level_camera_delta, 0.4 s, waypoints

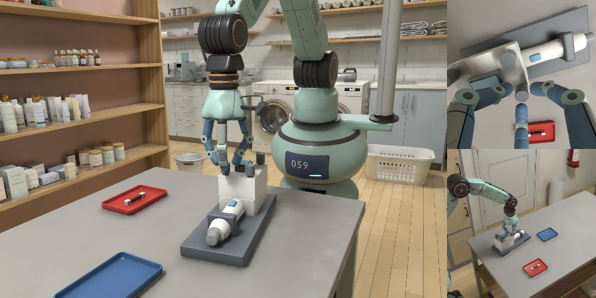R -1 207 685, -1 100 0, -93 -1 -38, 28, tips 0 -22 146, 19 11 146, -19 11 147. Base. Camera 1145, -1 26 97, 100 3 0

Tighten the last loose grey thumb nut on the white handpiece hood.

R500500500501394500501t500501500i500500500m500500500 B500500500
